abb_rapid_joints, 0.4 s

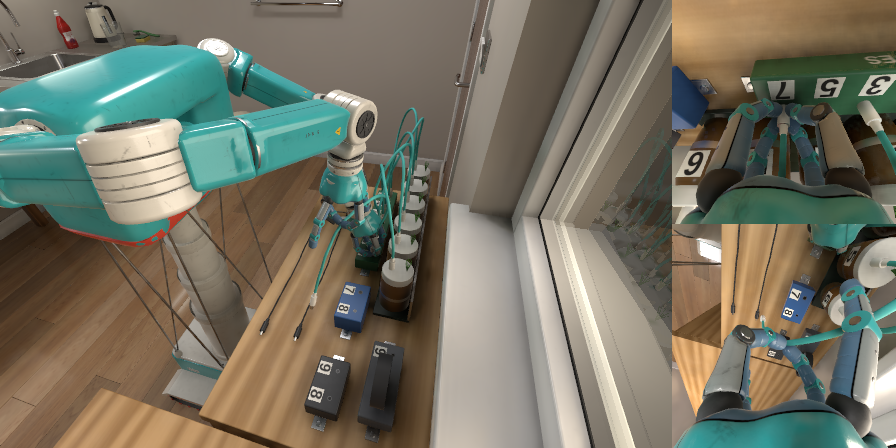R joints 100 33 -87 79 107 -85 90, 484 -74 247, -7 -3 -100, 90 -44 -4, 0, tips 0 -6 113, 75 0 122, 0 8 113, -75 0 122. L joints 62 22 -68 79 49 -78 19, 526 64 49, 29 -2 -96, -62 75 -21, 6, tips 0 11 122, 12 0 122, 0 -9 122, -8 0 121. Torso joints 473. Base. Camera 628 -539 672, -24 72 -66, 96 29 -4
T_ROB_R: MoveAbsJ [99.5,32.7,-86.6,78.7,107.2,-84.9,90.1], vmax, fine, tool0;
T_ROB_R: g_MoveTo 0.2;
T_ROB_R: Set_thumb [0.0,-5.9,112.8];
T_ROB_R: Set_index [75.3,0.0,121.8];
T_ROB_R: Set_middle [0.0,7.7,113.2];
T_ROB_R: Set_ring [-75.2,0.0,121.7];
T_ROB_L: MoveAbsJ [62.3,21.8,-67.6,78.5,49.4,-78.0,18.7], vmax, fine, tool0;
T_ROB_L: g_MoveTo 6.3;
T_ROB_L: Set_thumb [0.0,11.0,122.3];
T_ROB_L: Set_index [11.7,0.0,122.1];
T_ROB_L: Set_middle [0.0,-8.7,121.8];
T_ROB_L: Set_ring [-8.4,0.0,121.3];
Set_torso [472.9];
Set_base [0.0,0.0,0.0];

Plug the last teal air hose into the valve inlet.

T_ROB_R: MoveAbsJ [99.6,32.7,-86.6,78.7,107.3,-85.0,90.1], vmax, fine, tool0;
T_ROB_R: g_MoveTo 0.0;
T_ROB_R: Set_thumb [0.0,3.4,105.5];
T_ROB_R: Set_index [75.0,0.0,121.9];
T_ROB_R: Set_middle [0.0,-6.9,102.2];
T_ROB_R: Set_ring [-75.3,0.0,121.7];
T_ROB_L: MoveAbsJ [62.3,21.9,-67.6,78.7,49.7,-78.3,18.7], vmax, fine, tool0;
T_ROB_L: g_MoveTo 0.0;
T_ROB_L: Set_thumb [1.0,-10.1,108.3];
T_ROB_L: Set_index [-17.1,0.0,100.5];
T_ROB_L: Set_middle [0.0,19.9,99.3];
T_ROB_L: Set_ring [18.4,0.0,99.9];
Set_base [0.1,0.0,0.0];
